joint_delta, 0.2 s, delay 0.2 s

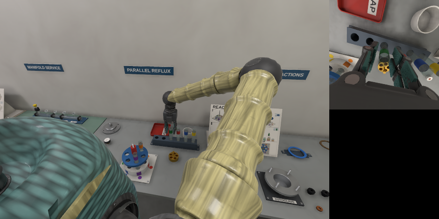R joints 106 20 54 93 -75 -60 -122, 765 -5 140, -1 -1 -100, 13 -99 0, 37. Torso joints 747. Base. Camera 24 -238 789, 79 29 -54, 32 -95 -4

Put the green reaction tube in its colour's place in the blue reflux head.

R499499498500499503500472
